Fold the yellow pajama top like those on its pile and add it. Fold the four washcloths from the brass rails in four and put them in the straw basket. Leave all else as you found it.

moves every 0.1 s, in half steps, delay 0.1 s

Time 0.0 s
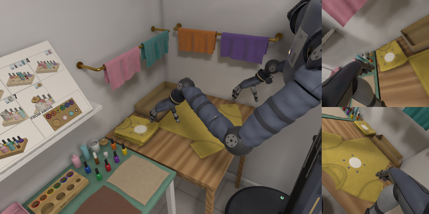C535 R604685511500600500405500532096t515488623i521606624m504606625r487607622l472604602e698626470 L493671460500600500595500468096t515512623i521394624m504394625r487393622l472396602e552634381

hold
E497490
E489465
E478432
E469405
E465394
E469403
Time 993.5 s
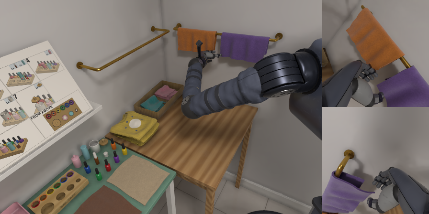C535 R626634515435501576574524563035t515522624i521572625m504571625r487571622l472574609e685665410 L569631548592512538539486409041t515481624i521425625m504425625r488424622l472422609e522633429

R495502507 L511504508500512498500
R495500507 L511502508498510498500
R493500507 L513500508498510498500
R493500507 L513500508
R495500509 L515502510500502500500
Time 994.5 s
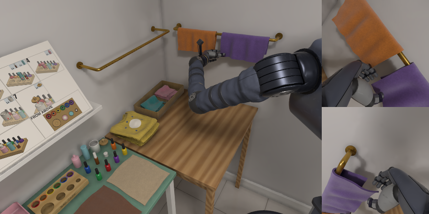C535 R623634519435501576574524563035t515522624i521572625m504571625r487571622l472574609e682665414 L575632552596510527528485405041t515481624i521425625m504425625r488424622l472422609e530634437

R491498509e496498514 L507500497
R491500509 L505500495
R491500509 L505500497
R491498509 L507500497
R491500507 L507500495
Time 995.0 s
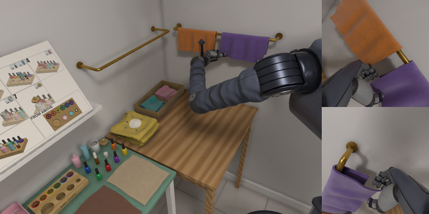C535 R620634522435501576574525563035t515522624i521572625m504571625r487571622l472574609e680664417 L577632552596510527529485405041t515481624i521425625m504425625r488424622l472422609e530634437

R493502505 L505500495
R495500503
hold
L502500500
R500500500
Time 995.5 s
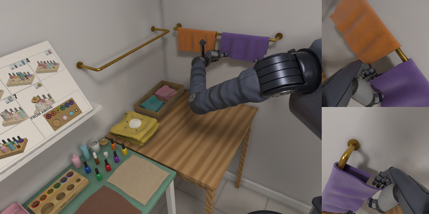C535 R619634523435501576574524563035t515522624i521572625m504571625r487571622l472574609e678664418 L578632551596510527529485405041t515481624i521425625m504425625r488424622l472422609e530634436

hold
Rt500505500i500495500m500496500r500495500l500495500 L500498500t500495500i500504500m500504500r500505500l500505500
Rt500506500m500495500r500494500l500494500 Lm500505500l500506500
Ri500494500m500495500r500494500l500495500 Lt500495500i500505500m500505500r500506500l500506500
Rt500505500i500494500m500495500r500494500l501495500 Lt500496500i500505500m500505500r500506500l500506500
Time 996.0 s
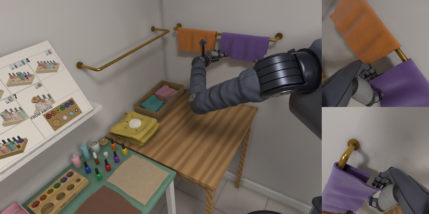C535 R619634523435501576574525563026t515527624i521567626m504567625r487566622l472569609e678664418 L578632552596510527529485405033t515477624i521429625m504429625r488429622l472427609e530634436

Rt500504500i500494500m500495500r500494500l501495500 Li500504500m500505500r500506500l500505500
Rt500504500i500494500m500495500r500494500l500495500 Lt500497500i500505500m500505500r500506500l500505500
Rt500504500i500494500m500495500r500494500l500496500 Lt500497500i500505500m500505500r500506500l500505500
Rt500504500i500494500m500495500r500494500l500496500 Lt500496500i500505500m500505500r500506500l500505500
Rt500505500i500494500m500494500r500494500l500496500 Lt500496500i500505500m500505500r500506500l500505500
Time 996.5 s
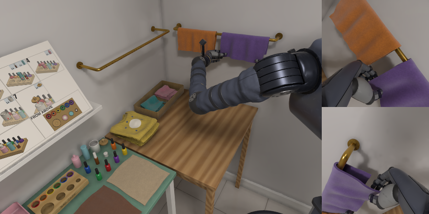C535 R619634523435501576574525563011t515533624i521558626m504559626r487557622l473562609e678664418 L578632552596510527529485405021t515473624i521436625m504437625r488438622l472436609e530634436

Rt500505500i500494500m500494500r500494500l500496500 Lt500496500i500505500m500505500r500506500l500505500
Rt500505500i500493499m500494500r500494499l500496500 Lt500496500i500505500m500505500r500506500l500505500
Rt500506500i500493498m500494500r501495499l500495500 Lt500496500i500505500m500505500r500506499l501505500
Rt500508499m500494499l500495500 Lt500496500i500505500m500505500r500506499l501505500
Rt500512496i499492497m501496498l500493500 Lt500496500i500505500m500505500r500506500l500505500
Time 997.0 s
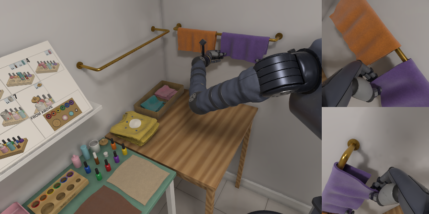C535 R619634523435501576574525563001t515535626i521552626m504552627r488548621l472554609e678664418 L578632552596510527529485405007t515466624i521444626m504445625r487448622l472444609e530634436

Rt503529488i498483493m501492495 Lt500495500i500506500m500505500l500505500
Rt505542477i497475488m501487493 Lt500495500i500506499m500505500l500505500
Rt506546473i497473486m501486492 Lt500494500i500506499m500505500
Ri496473486 Lt500496499i500503499m501502499
Lt501479492i499512495m501507496
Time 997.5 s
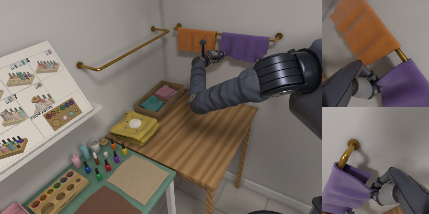C535 R619634523435501576574525563000t516537625i522552626m506551626r488547621l472548609e678664418 L578632552596510527529485405001t515465626i521449626m503450627r487453622l472451609e530634436

Lt504463483i498520491m501512494
Lt506453474i497525487m501515492
Lt506454474m503513493
hold
Li497526486m502513492
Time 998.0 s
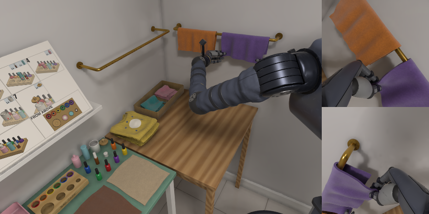C535 R619634523435501576574525563000t516537625i522552626m506551626r488547621l472548609e678664418 L578632552596510527529485405000t516463625i521450626m503453626r487453622l472451609e530634436

Lt506455474
hold
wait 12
R497500495498500502500e504500503 L497502493498500502500
R492502489e507500507 L492504489495500503500
R489504482495502503500e509500507 L487508482493500507500
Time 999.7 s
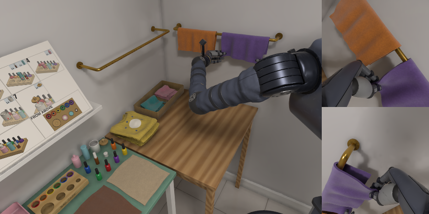C535 R619634523435501576574525563000t516537625i522552626m506551626r488547621l472548609e678664418 L578632552596510527529485405000t516462625i521449626m503453626r487453622l472451609e530634436

R485506477493502505500e502500500 L484510475491498509500
R482506475491500505500e500500500 L480508473489498508500
R480508471491500507500e502500502 L478510470486498510500
R480510473491502507500e496500499 L478510470486498510500e459472477
R480512473489502506500e496500501 L478512470486498510500e461474478
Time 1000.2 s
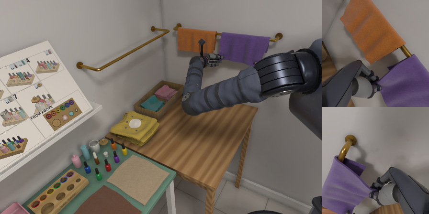C535 R614636517436504576573532560000t516537625i522552626m506551626r488547621l472548609e679664419 L573635545594520527532478408000t516462625i522449626m503453626r487453622l472451609e521631431

R480512473489500504500e499500506 L476514470486498510500
R480512473489500504500e498500502 L476514470489496508500
R480512473489500504500e495498503 L476514472489496506500
R480514471489500506500e497498506 L476514472489498506500
R480514473487500504500e493498503 L476512472489498506500
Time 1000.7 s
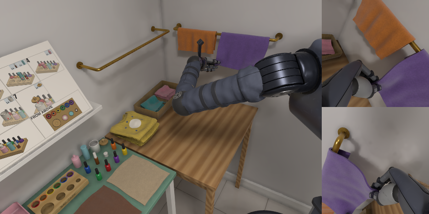C535 R609639510436508577572542556000t516537625i522552626m506551626r488547621l472548609e678664419 L567639537591531528537470412000t516462625i522449626m503453626r487453622l472451609e513625424

R481514477489500504500e493498505 L478512474491496507500
R488508486493500503500e497498506 L486508484
L495502493498500502500
hold
hold
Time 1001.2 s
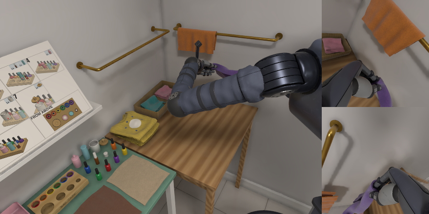C535 R605642505436512576571548552000t516537625i522552626m506551626r488547621l472548609e677664420 L562642532589536527540466415000t516462625i522449626m503453626r487453622l472451609e509623420

hold
hold
L500500500
R500500500
hold
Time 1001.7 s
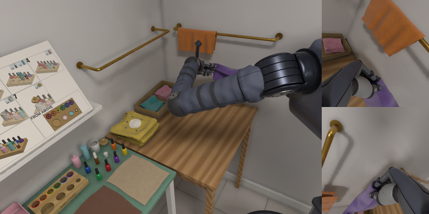C535 R605642505436512576571548552000t516537625i522552626m506551626r488547621l472548609e677664420 L562642532589536527540466415000t516462625i522449626m503453626r487453622l472451609e509623420

hold
hold
hold
hold
hold
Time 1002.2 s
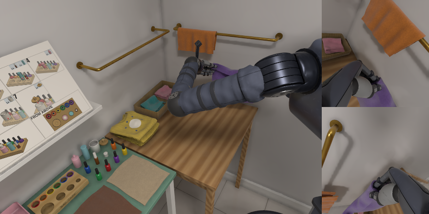C535 R605642505436512576571548552000t516537625i522552626m506551626r488547621l472548609e677664420 L562642532589536527540466415000t516462625i522449626m503453626r487453622l472451609e509623420

hold
hold
hold
hold
hold
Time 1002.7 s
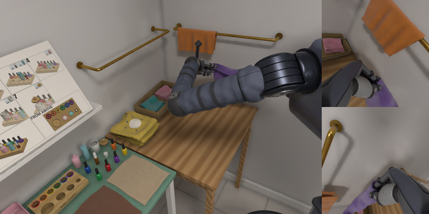C535 R605642505436512576571548552000t516537625i522552626m506551626r488547621l472548609e677664420 L562642532589536527540466415000t516462625i522449626m503453626r487453622l472451609e509623420

hold
hold
hold
hold
hold
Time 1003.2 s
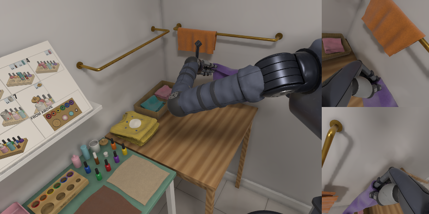C535 R605642505436512576571548552000t516537625i522552626m506551626r488547621l472548609e677664420 L562642532589536527540466415000t516462625i522449626m503453626r488453622l472451609e509623420

hold
hold
hold
hold
hold
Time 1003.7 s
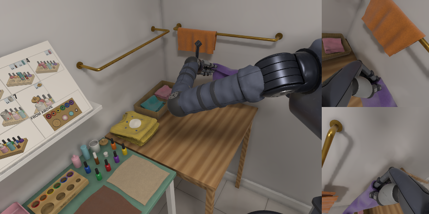C535 R605642505436512576571548552000t516537625i522552626m506551626r488547621l472548609e677664420 L562642532589536527540466415000t516462625i522449626m503453626r487453622l472451609e509623420

hold
hold
hold
hold
hold
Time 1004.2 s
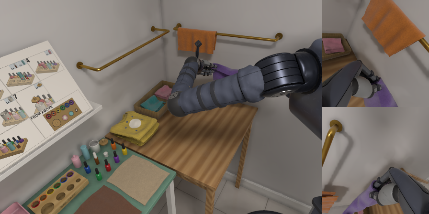C535 R605642505436512576571548552000t516537625i522552626m506551626r488547621l472548609e677664420 L562642532589536527540466415000t516462625i522449626m503453626r487453622l472451609e509623420

hold
hold
hold
hold
hold
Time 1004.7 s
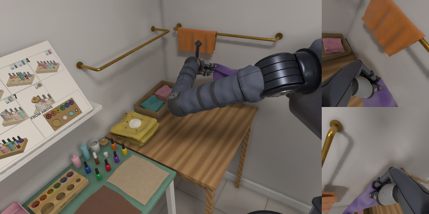C535 R605642505436512576571548552000t516537625i522552626m506551626r488547621l472548609e677664420 L562642532589536527540466415000t516462625i522449626m503453626r487453622l472451609e509623420

hold
hold
hold
hold
hold
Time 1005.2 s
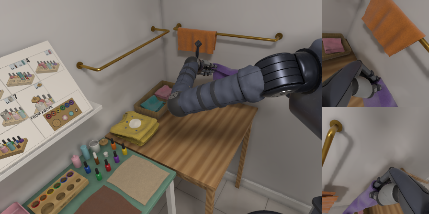C535 R605642505436512576571548552000t516537625i522552626m506551626r488547621l472548609e677664420 L562642532589536527540466415000t516462625i522449626m503453626r487453622l472451609e509623420

hold
hold
hold
hold
hold
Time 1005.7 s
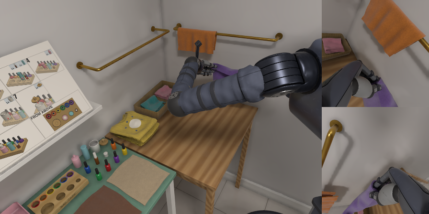C535 R605642505436512576571548552000t516537625i522552626m506551626r488547621l472548609e677664420 L562642532589536527540466415000t516462625i522449626m503453626r487453622l472451609e509623420

hold
hold
hold
hold
hold
R499500496498500500500 L497500493498498500500
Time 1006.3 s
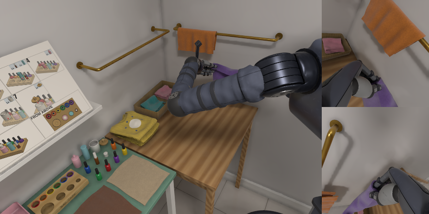C535 R605642505436512576571548552000t516537625i522552626m506551626r488547621l472548609e677664420 L562642532589536527540466415000t516462625i522449626m503453626r487453622l472451609e509623420

R497502493496498499500 L494502487498496502500
R498502490494498501500e501500504 L489504478495494503500
R498502488492496501500e506498511 L486504470493492503500
R496502485490496498500e508498515 L487504466493490503500
R498504486490496498500e508498513 L487504466491488503500
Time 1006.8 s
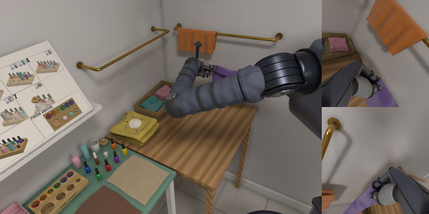C535 R605643503435514575570550551000t516537625i522552626m506551626r488547621l472548609e678664421 L561643529588538529543465417000t516461625i522449626m503453626r487453622l472451609e506621416

R500504486488496500500e505500507 L489504464491488503500
R502504488488494500500 L491502464491488503500
R504502490490494500500 L493502467491490503500
R505502491490496498500 L495500469491488503500
R507500493490496496500 L497502469491488503500
